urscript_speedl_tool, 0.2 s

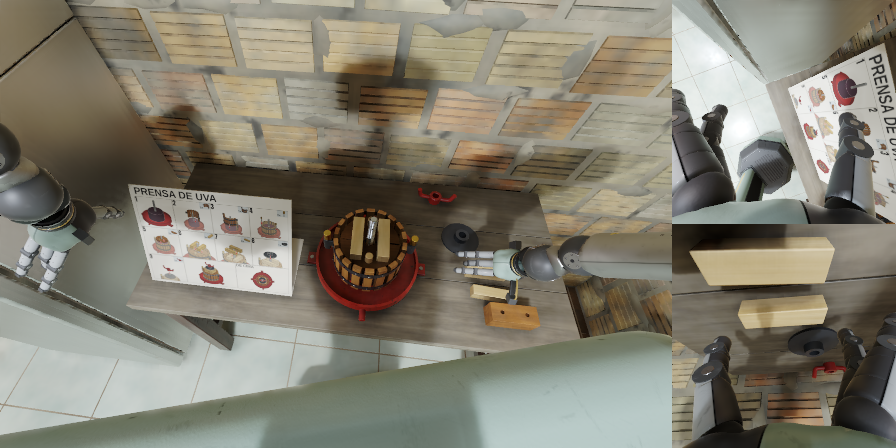R 443 799 375, 5 92 40, -99 0 12, 126, tips 0 -74 145, 23 102 129, 0 71 148, -23 98 133. L -499 537 310, -36 91 21, 51 0 86, 126, tips 0 76 145, 23 -102 129, 0 -74 146, -23 -101 130. Base. Camera 870, 0 84 54, 100 0 0

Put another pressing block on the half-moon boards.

speedl(in_tool([0.035, 0.000, 0.098, 0.00, 0.00, 0.00]), a=5) # right
rq_move(0) # right
set_thumb([0.000, 0.000, 0.000]) # right
set_index([0.000, 0.000, 0.000]) # right
set_middle([0.000, 0.009, -0.005]) # right
set_ring([0.000, -0.002, 0.008]) # right
speedl(in_tool([0.000, 0.002, 0.001, 0.00, 0.00, 0.00]), a=5) # left
rq_move(0) # left
set_thumb([0.000, 0.000, 0.000]) # left
set_index([0.000, 0.000, 0.000]) # left
set_middle([0.000, 0.000, 0.000]) # left
set_ring([0.000, 0.000, 0.000]) # left
set_base([0.000, 0.000, 0.00])
